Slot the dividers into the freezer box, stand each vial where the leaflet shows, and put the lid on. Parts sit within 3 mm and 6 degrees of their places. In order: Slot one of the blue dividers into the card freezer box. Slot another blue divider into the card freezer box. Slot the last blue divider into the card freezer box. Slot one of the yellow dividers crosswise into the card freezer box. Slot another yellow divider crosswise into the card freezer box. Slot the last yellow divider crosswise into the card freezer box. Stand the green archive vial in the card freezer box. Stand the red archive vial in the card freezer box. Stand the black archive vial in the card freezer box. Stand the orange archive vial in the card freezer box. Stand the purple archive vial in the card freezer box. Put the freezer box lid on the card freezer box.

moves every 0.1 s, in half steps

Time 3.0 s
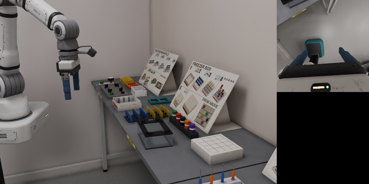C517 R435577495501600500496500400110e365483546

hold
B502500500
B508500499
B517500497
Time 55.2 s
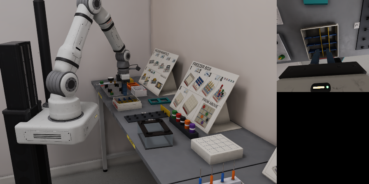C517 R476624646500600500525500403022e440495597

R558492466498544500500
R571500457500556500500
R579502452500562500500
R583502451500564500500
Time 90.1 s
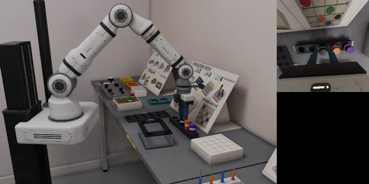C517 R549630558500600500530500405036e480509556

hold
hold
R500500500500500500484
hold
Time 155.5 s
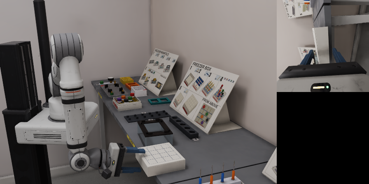C517 R499638478592524530477597492066e440532472

R506500501
hold
hold
R500500500500500500469
hold
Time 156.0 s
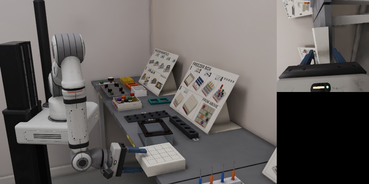C517 R500638478592525530477597492066e441532473

hold
hold
hold
hold
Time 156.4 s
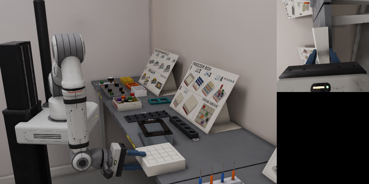C517 R500639478592525530477597492042e441532473

hold
hold
R500500500500500500493
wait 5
R500488500
R498474500
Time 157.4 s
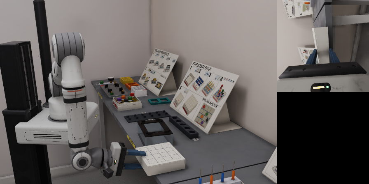C517 R500637478592525530477597492041e441531473

R498462502
R500452500
R502436500
R500422500502500498500
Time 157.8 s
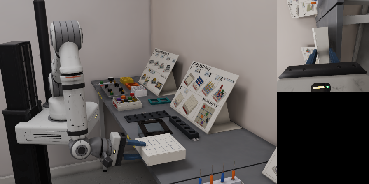C517 R500628478592525530476597492041e439522478

R498424502
R500438500
R500462500
R500480500
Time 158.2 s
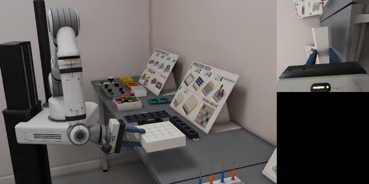C517 R499615478592524530477597493041e436512486

R500492498
hold
R500498500
hold
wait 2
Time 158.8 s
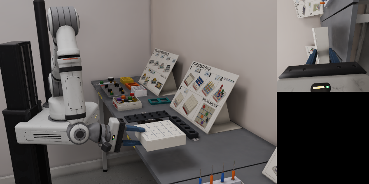C517 R499614478592524530477597493041e435511487

R507498511500498500500
R515496526500494500500
R526492549500486500500
R537488568500480500500
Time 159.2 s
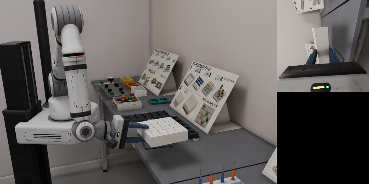C517 R503613485590524537478597491041e438511489

R547486587500476500500
R553484598500472500500
R551484604500470500500
R546486607500470498500
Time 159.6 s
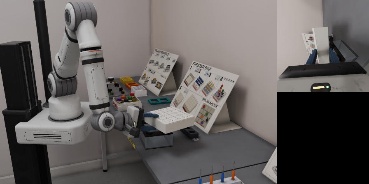C517 R514610506581525554479597486041e448508498

R540488610500470498500
R536490612500470500500
R528492613500470500500
R522494614502470500500
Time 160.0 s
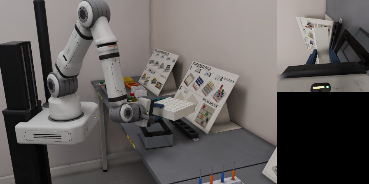C517 R521608530567525570483597482041e458506508

R515496615502470500500
R511496618500470500500
R503496619498470500500
R497496617498470502500
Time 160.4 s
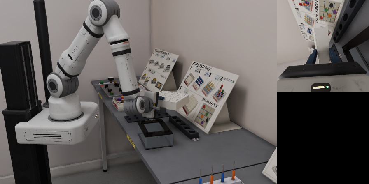C517 R523608554551525582487597478041e466505520

R488498614497470504500
R482498615497470504500
R476500616497470504500
R472502612497468504500
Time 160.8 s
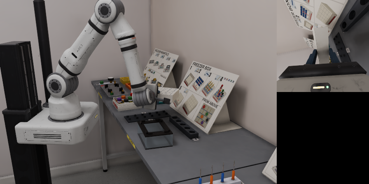C517 R519608579531529591489596473041e470503534

R465504609494468503500
R459504608492470503500
R451506607491470505500
R445506604491468505500
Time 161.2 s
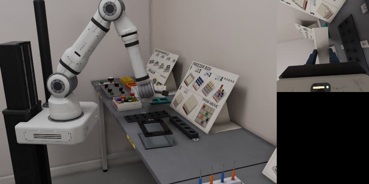C517 R510609602509536593493593465041e471502548

R440504600493468505500
R436502597492468503500
R429500592490468503500
R426498588490470503500
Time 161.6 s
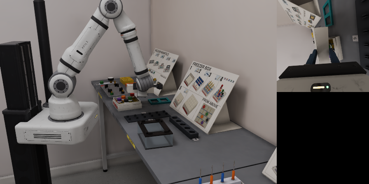C517 R496609622487542590499591458041e468500562

R428498582490472501500
R433498573492472501500
R446504555494478501500
R464510537496486501500
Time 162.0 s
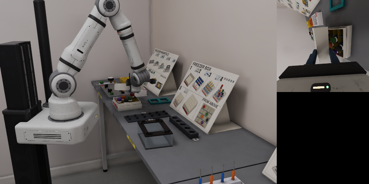C517 R483610636471547584507588453041e463498573

R482512518498492502500
R493512507
R500508500
R500504498
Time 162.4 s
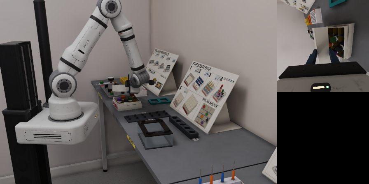C517 R482612638469547583507588453041e465500576

hold
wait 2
R500502500
R502506500
R502510500
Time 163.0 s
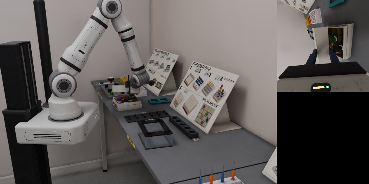C517 R482613637469547583507588453041e465500576

R502510500
R500512500
R500512500
R500512500
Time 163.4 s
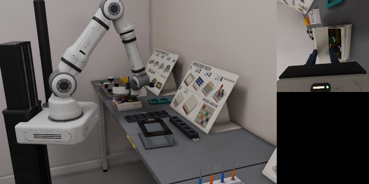C517 R482615637469547583507588453041e467502577

R500510498
R498510498
R498510500
R500512500
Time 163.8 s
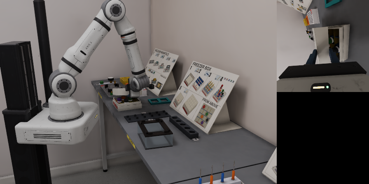C517 R482618637469547583507588453041e469503577

R500512500
R500510500
R500510500
R498508496
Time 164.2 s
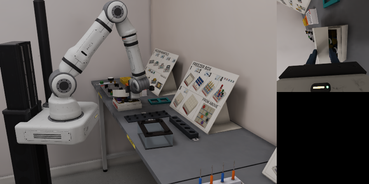C517 R482621637469547583507588453041e471505578

R497504492
R495500491502502498500
R493502493503500494500
R493506495503500490500
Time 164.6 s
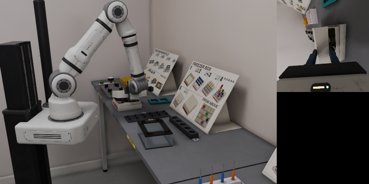C517 R481621636470547583509588454041e472505577

R496508497502500488500
R498508496503500492500
R499506494504500498500
R503506492504500499500
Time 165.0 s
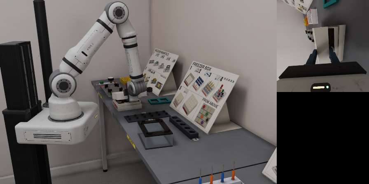C517 R480623635473546585513589456041e473506577

R503508492
R501508494502500500500
R502506498
hold
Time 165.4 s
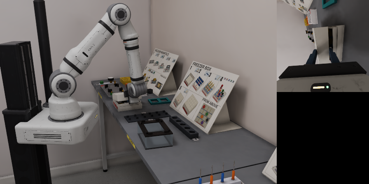C517 R481624634473545585514590458041e475508577

hold
hold
R500500500500500500510
hold
hold
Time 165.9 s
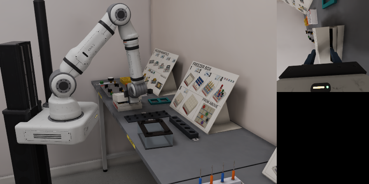C517 R481624634473545585514589457051e475508577

hold
R500502498
R499504496
R501510496
R499514496
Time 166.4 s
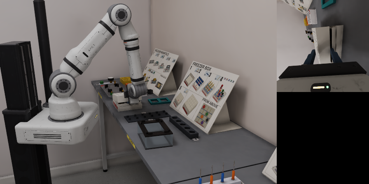C517 R481625633473545585514589457051e476509577

R500516498
R500514498
R501506496500500500540
R504494487500500500540
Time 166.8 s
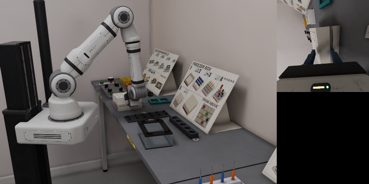C517 R481628633473545585514589457051e478511577

R506486485496500499540
R505486489490500497540
R502492504481500494534
R500498516473500491500
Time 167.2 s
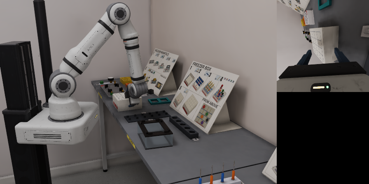C517 R482626631474551582515586451084e474506575

R499500522467500490500
R499500524462500489500
R501502520462500489500
R500508516462500489500
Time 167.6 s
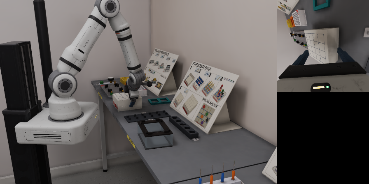C517 R482626635478570568521572434100e461499580

R499510510466500488500
R499508508472500489500
R499506504481500492500
R500504502487500496500
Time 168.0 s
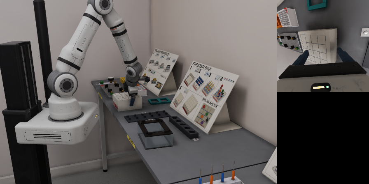C517 R482628638484585550526552419100e454496584

hold
hold
hold
hold
R500504500
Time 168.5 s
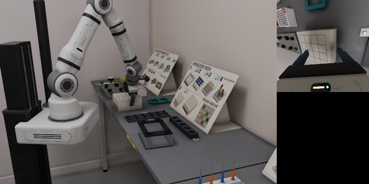C517 R482628638485586548526550418100e454496585

R500508500
R500510500
R500510500
R500510500
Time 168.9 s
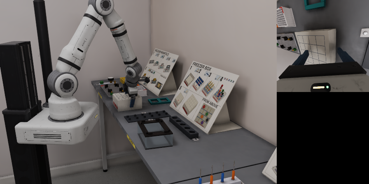C517 R482630638485586548526550418100e455497586

R500510500
R500510500
R498510500
R500510500
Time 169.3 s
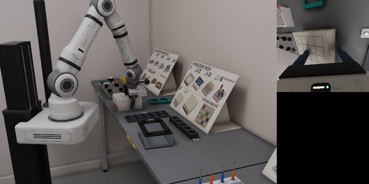C517 R482632638485586548526550418100e457498587

R500510500
R500512500
R500514500498500500500
R500500500498500500500
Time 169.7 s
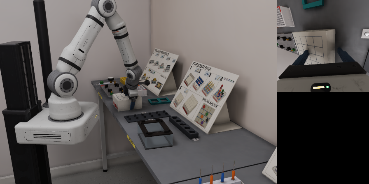C517 R482633638484585549526552419101e458499587

R500498500
hold
hold
hold
hold
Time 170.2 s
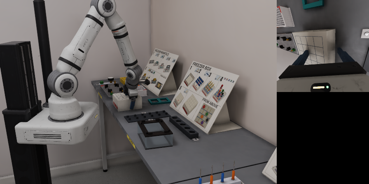C517 R482633638485586549526551418100e457498587

R500490498498500500500
R500476498
R501452494498500498500
R503432490498500498510
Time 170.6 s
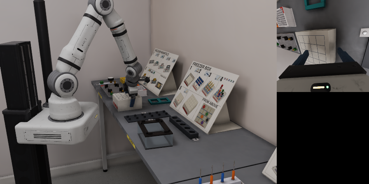C517 R482628637485587548526550417100e453495584

R506416481
R509410473498500500500
R510412466496500501500
R510418465
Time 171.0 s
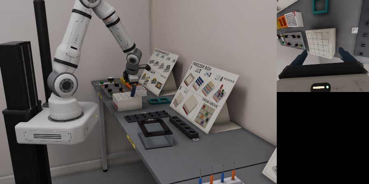C517 R484610632486587546526549417110e441487574

R510434468496500501500
R509450475
R506468485
R503484494
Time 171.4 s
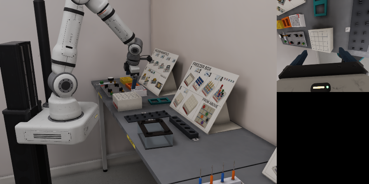C517 R485598626486588545526547416110e433484567

R500494498
hold
hold
R500500500
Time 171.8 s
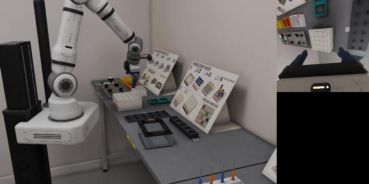C517 R485597626485588545526547416110e433484567

hold
hold
hold
hold
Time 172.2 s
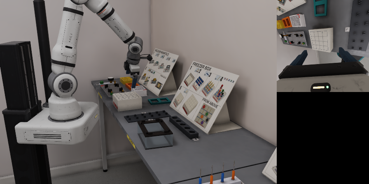C517 R485597626485588545526547416110e433484567

hold
hold
hold
hold
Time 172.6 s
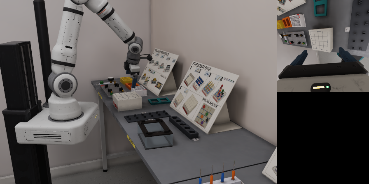C517 R485597626485588545526547416110e433484567

done
